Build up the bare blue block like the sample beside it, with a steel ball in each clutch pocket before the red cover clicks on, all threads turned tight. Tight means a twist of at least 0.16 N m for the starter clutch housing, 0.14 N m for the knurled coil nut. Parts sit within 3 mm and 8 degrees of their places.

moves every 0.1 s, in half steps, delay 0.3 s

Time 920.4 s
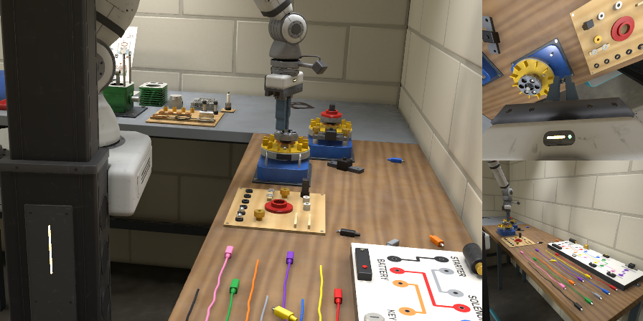C516 R530584616500600500454500411010e472459587

R522534552500494500500
R512540526500496500500
R505534509
R500520500502498498500
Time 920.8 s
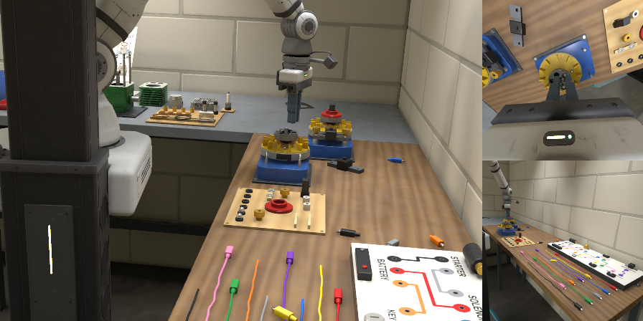C516 R536586632500600500459500409010e478466595

hold
hold
hold
R500500498500500500506
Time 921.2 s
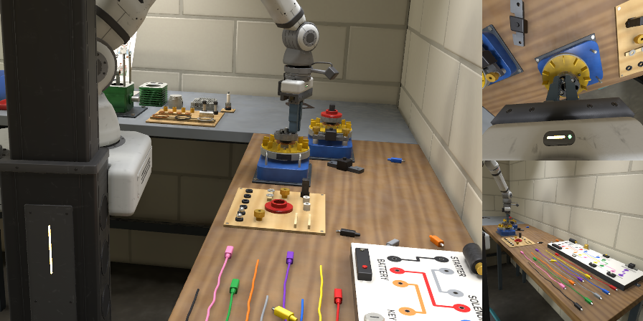C516 R537591633500600501460501408010e480468597

hold
hold
hold
hold
hold
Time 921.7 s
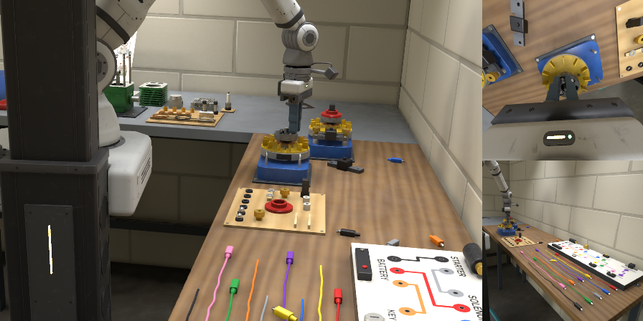C516 R537591633500600501460501408016e480468597

R499472496500494500503
R495452483500488500500
R479458450500480500500
R466490418500474500500
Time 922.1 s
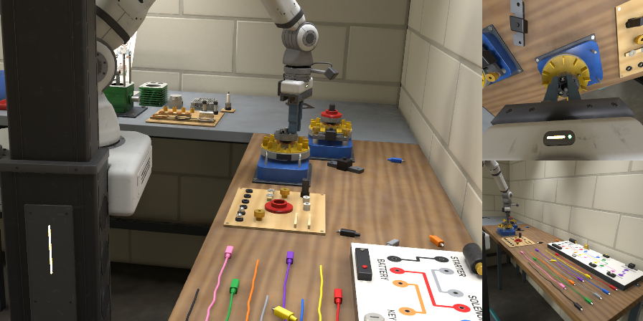C516 R537590633500600501461501408019e479467597

R461512401500470500500
R459518397500468500500
R457520398498470500500
R459522399498470500500
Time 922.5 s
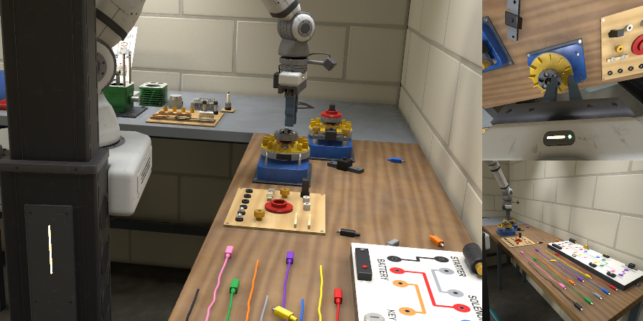C516 R532586619501600501477501403019e474461588

R459524400498470502500
R459526400500470502500
R461528401500470500500
R461528401500470500500
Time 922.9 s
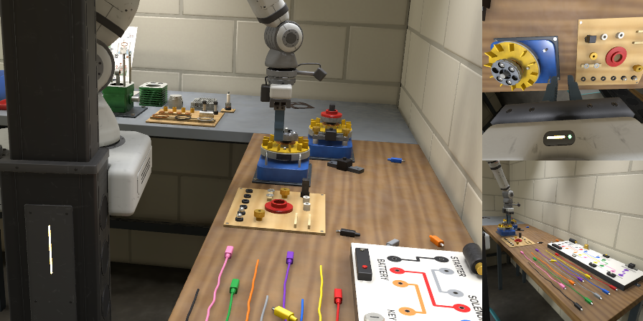C516 R523590599501600501498501400019e471457579

R461530401498470500500
R461532401498470500500
R460534403498470500500
R462534405498470500500
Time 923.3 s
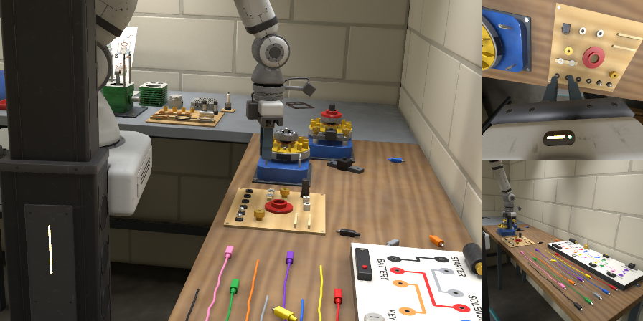C516 R516596579501600501519501402019e472456570

R466534418498474500500
R472530433498478500500
R483526453500486502500
R488522470500492502500
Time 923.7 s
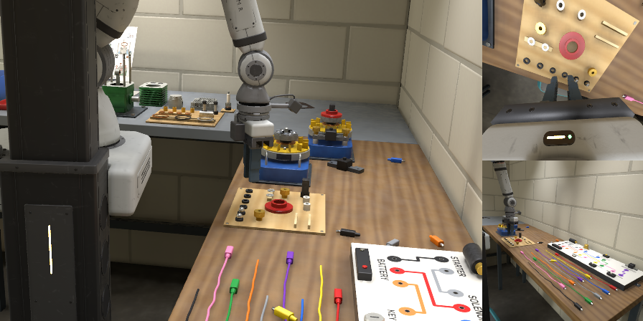C516 R508603560501600501538500407019e475457560

R496514485
hold
R500500500
hold
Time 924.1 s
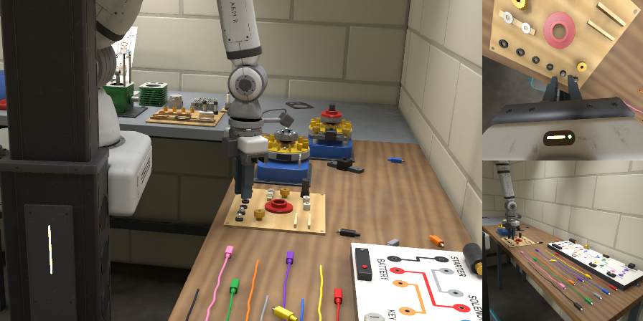C516 R506607553500600501544501410019e479460556

hold
R500520502
R500538502
R500540500
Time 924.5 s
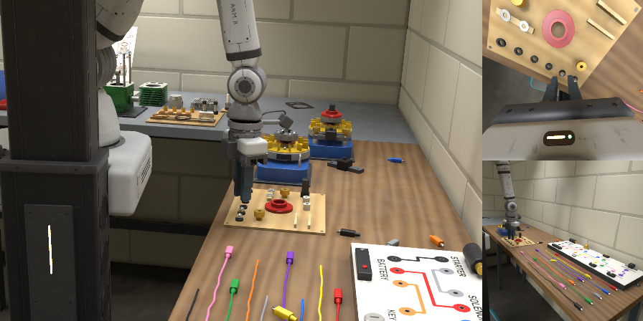C516 R506607553500600500544500410019e479460556

R502526500
R500512500
hold
hold
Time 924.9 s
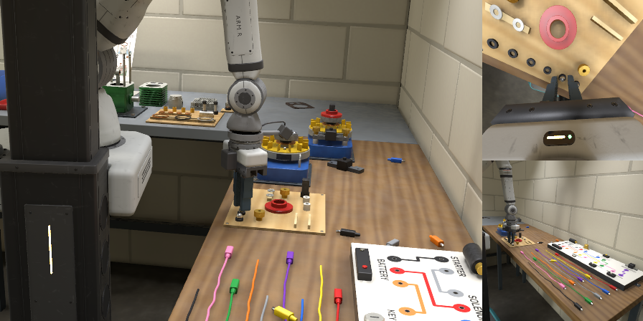C516 R506614553500600500544500410019e485465555

hold
R500500500500500498489
hold
hold
hold
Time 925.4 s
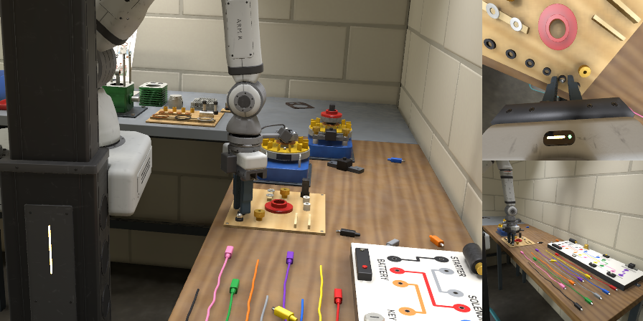C516 R506615553500600500544500410019e486465555

hold
hold
hold
hold
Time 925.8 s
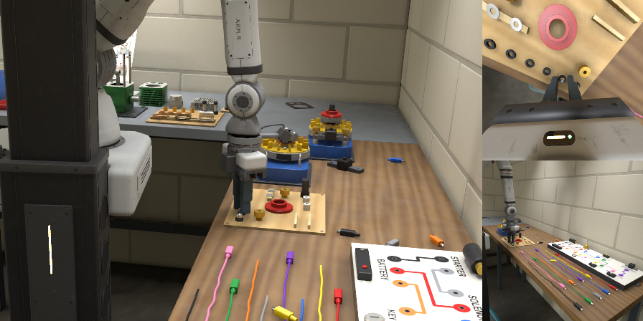C516 R506615553501600500544500410012e486465555

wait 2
R504472513498498500500
R508442528498496500500
R517428559500494500500
R526434583500494502500
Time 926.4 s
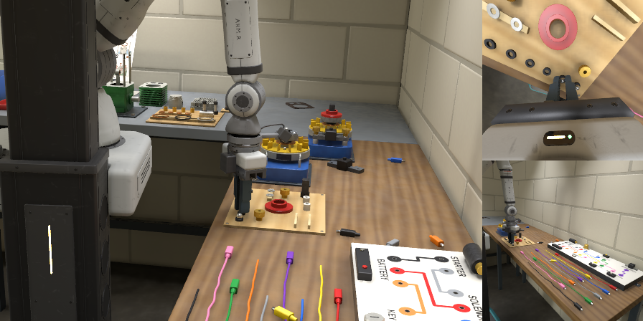C516 R506614553501600500544500410010e484464556

R535446603500494502500
R534452608500494500500
R533458610502494500500
R535462611502494500500
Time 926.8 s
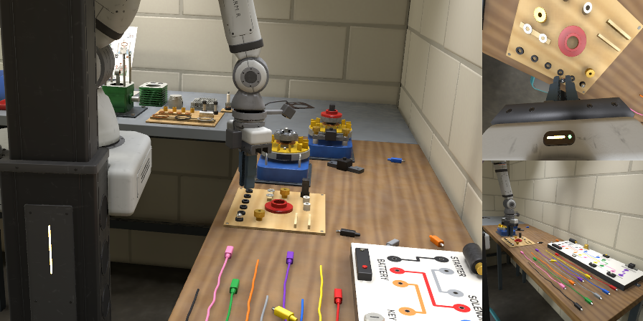C516 R510601566500600499548499412010e473456566

R537468611502494500500
R535470613502492500500
R535474613502492500500
R537476615502492500500
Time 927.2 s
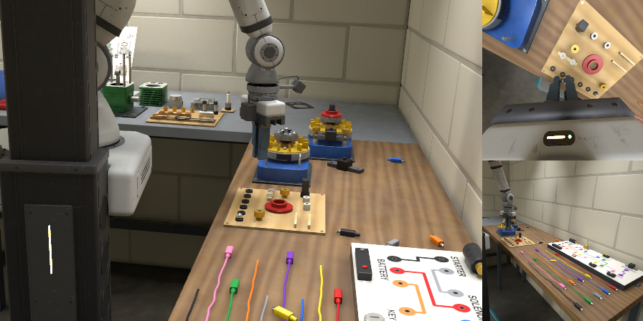C516 R516593588500600500551499414010e469455576

R537480615500494500500
R537484613500494500500
R531496598502494500500
R525508577
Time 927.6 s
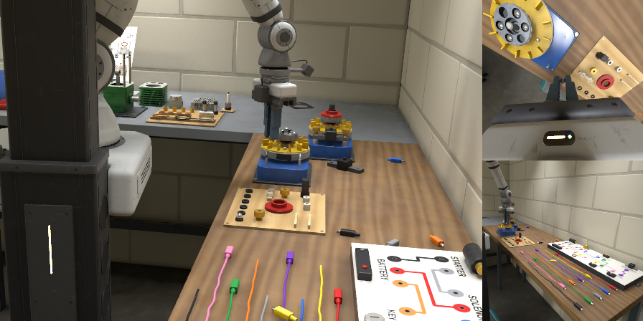C516 R523588611500600500556500417010e470458586

R514522543502496498500
R505530517
R502522500
R500510498
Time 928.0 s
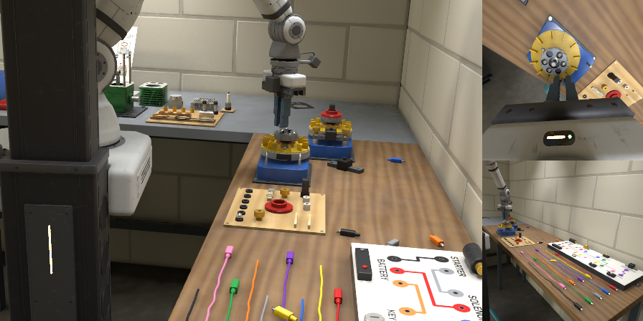C516 R529587629500600500559500419010e474463594

hold
hold
hold
R500498500500500500506
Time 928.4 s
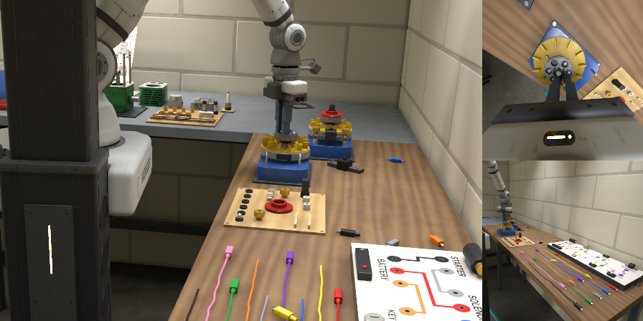C516 R529591630501600501559500420010e476464595

hold
hold
hold
hold
hold
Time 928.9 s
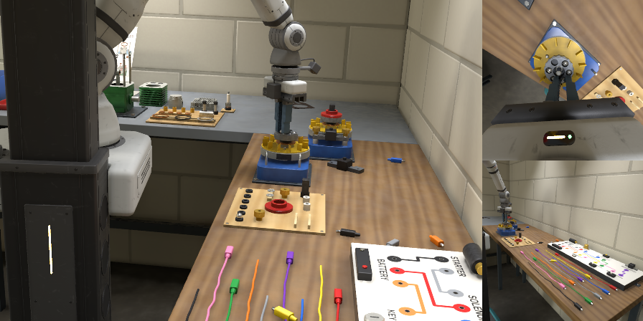C516 R529591630501600501559500420016e476464595

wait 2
R497474491500500500503
R495452479
R484460445
R473490413
R468512396
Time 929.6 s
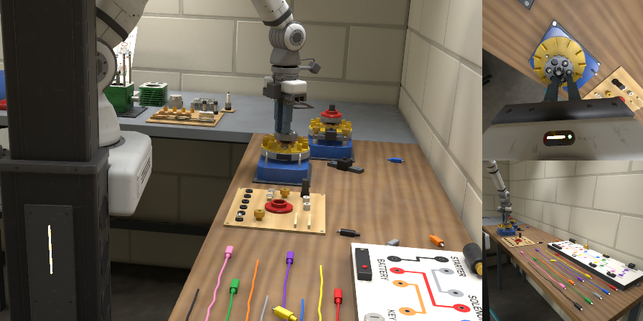C516 R529588629501600501559500420016e473462593

R468518392
R468522392
R468522392
R468524394
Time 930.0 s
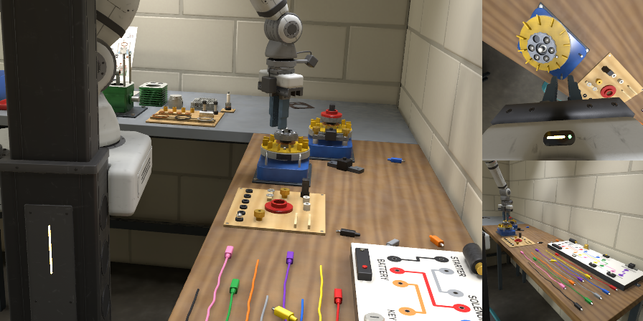C516 R524586612501600501559500420019e469457583

R468526394
R468528394
R468528394
R468530396
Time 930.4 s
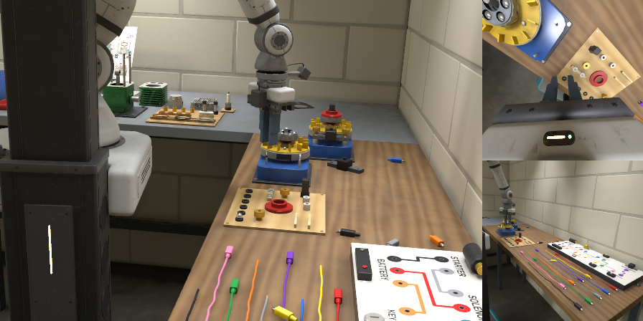C516 R518591590501600501559500420019e469455574

R468532396
R470534396
R469534398
R473534411
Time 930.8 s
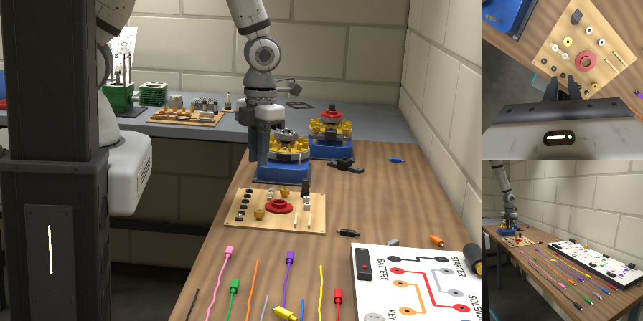C516 R512597569501600501559500420019e471455564

R479532428
R487528451
R491522468
R496514485
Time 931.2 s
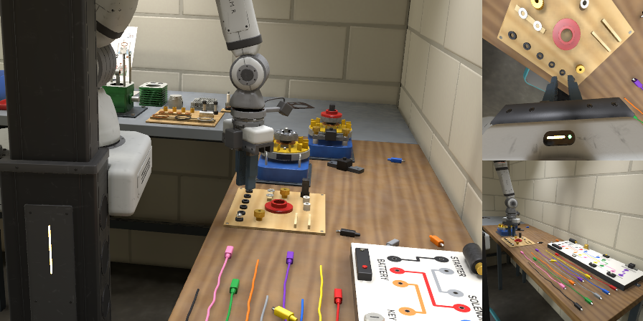C516 R506604550501600501559500420019e475458553

hold
R500500500
hold
hold
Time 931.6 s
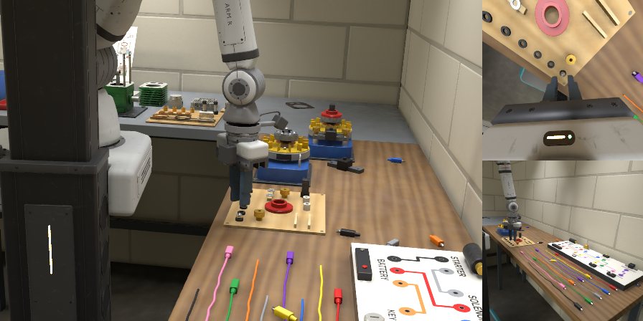C516 R505608544501600501559500420019e478460550

hold
R500520500
R500538500
R500540500500500502500
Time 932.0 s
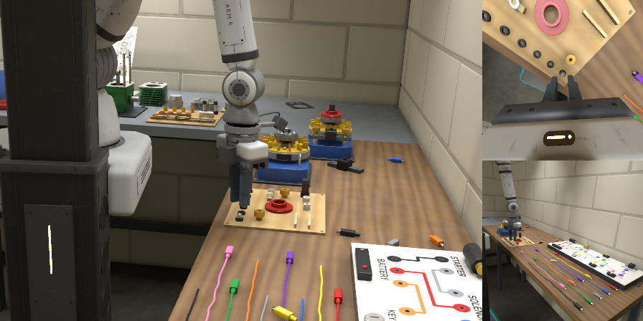C516 R505607544501600500559500420019e478460550

R502526500
R500512500
hold
hold
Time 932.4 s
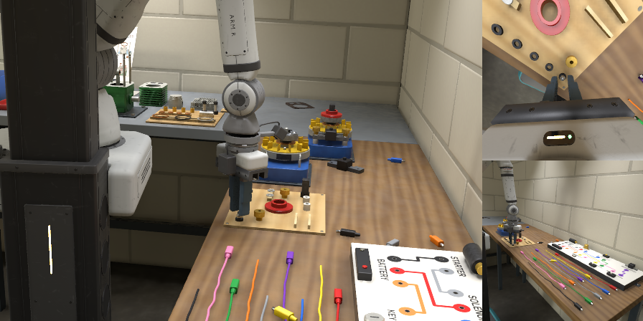C516 R505614544500600500559500419019e484465548

hold
R500500500500500500489
hold
hold
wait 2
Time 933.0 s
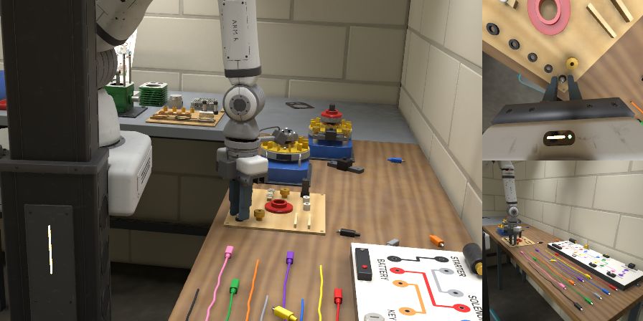C516 R505615544500600500559500420019e485465548

hold
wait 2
R503470507
R507442519
R516434553
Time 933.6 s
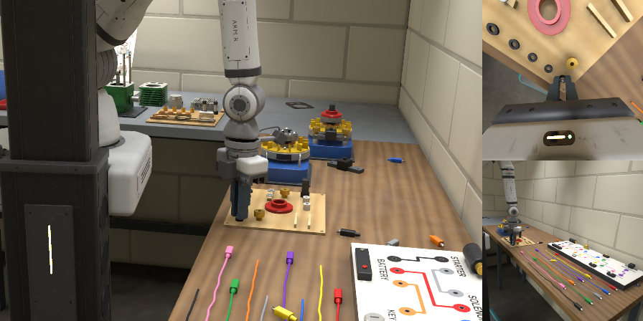C516 R505615544500600500559500420010e485465548

R525446585
R536456605
R538460607
R536464609
